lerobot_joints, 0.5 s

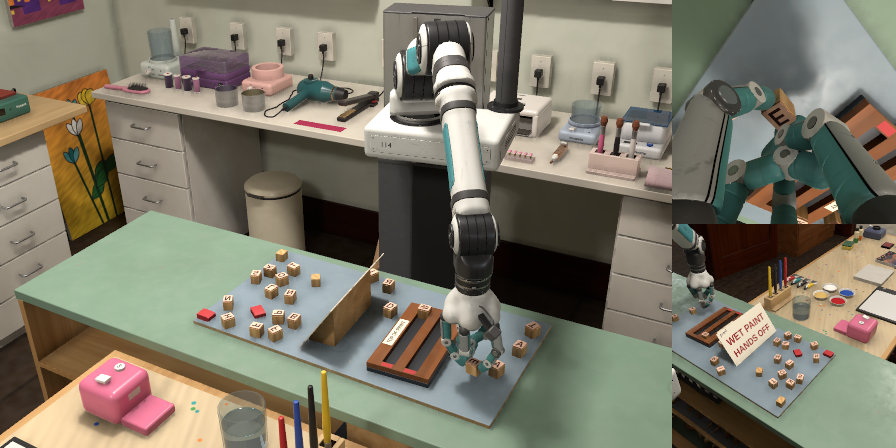R joints -24 59 70 1 49 134, 669 277 58, 1 3 -100, -35 -93 -3, 18, tips 0 -26 148, -14 4 119, 7 11 148, -7 10 148, 20 7 92. Torso joints 723. Base. Camera 1795 497 927, -82 -34 -46, -37 93 -4
{"j1.pos": -24.0, "j2.pos": 59.0, "j3.pos": 70.4, "j4.pos": 1.3, "j5.pos": 49.1, "j6.pos": 133.9, "grip.pos": 11, "thumb_x.pos": 0.0, "thumb_y.pos": -25.8, "thumb_z.pos": 148.1, "index_x.pos": -13.6, "index_y.pos": 4.3, "index_z.pos": 118.7, "middle_x.pos": 7.0, "middle_y.pos": 10.6, "middle_z.pos": 147.8, "ring_x.pos": -7.1, "ring_y.pos": 10.3, "ring_z.pos": 147.5, "little_x.pos": 19.8, "little_y.pos": 7.0, "little_z.pos": 91.7, "t1.pos": 722.9, "forward.pos": 0.0, "left.pos": 0.0, "turn_left.pos": 0.0}

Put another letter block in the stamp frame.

{"j1.pos": -16.1, "j2.pos": 40.6, "j3.pos": 103.2, "j4.pos": 10.1, "j5.pos": 34.1, "j6.pos": 105.8, "grip.pos": 2, "thumb_x.pos": 0.0, "thumb_y.pos": -19.3, "thumb_z.pos": 145.6, "index_x.pos": -16.7, "index_y.pos": 5.3, "index_z.pos": 114.8, "middle_x.pos": 5.0, "middle_y.pos": 6.8, "middle_z.pos": 145.9, "ring_x.pos": -4.1, "ring_y.pos": 6.0, "ring_z.pos": 145.5, "little_x.pos": 19.6, "little_y.pos": 6.6, "little_z.pos": 93.0, "t1.pos": 722.8, "forward.pos": -0.1, "left.pos": 0.2, "turn_left.pos": 0.0}
